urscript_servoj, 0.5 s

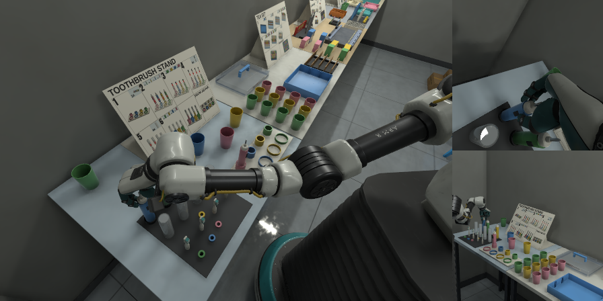R joints 57 -8 48 -13 -67 14, 718 -167 115, 0 0 -100, 99 -14 0, 21, tips 15 28 124, 24 63 125, 6 64 125, -10 42 57, -22 42 52. Torso joints 341. Base. Camera 566 109 643, -13 -64 -76, -99 11 8
servoj([0.9993, -0.1369, 0.8381, -0.2306, -1.1705, 0.2484])
rq_move(199)
set_thumb([0.015, 0.028, 0.124])
set_index([0.024, 0.063, 0.125])
set_middle([0.006, 0.064, 0.125])
set_ring([-0.010, 0.042, 0.057])
set_little([-0.022, 0.042, 0.052])
set_torso([0.341])
set_base([0.000, 0.000, 0.0000])

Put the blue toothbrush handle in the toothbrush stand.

servoj([1.0947, -0.0488, 0.7837, -0.1277, -1.2019, 0.1596])
rq_move(239)
set_thumb([0.016, 0.045, 0.119])
set_index([0.023, 0.055, 0.123])
set_middle([0.006, 0.055, 0.122])
set_ring([-0.011, 0.043, 0.056])
set_little([-0.022, 0.042, 0.051])
set_base([0.000, 0.000, 0.0004])
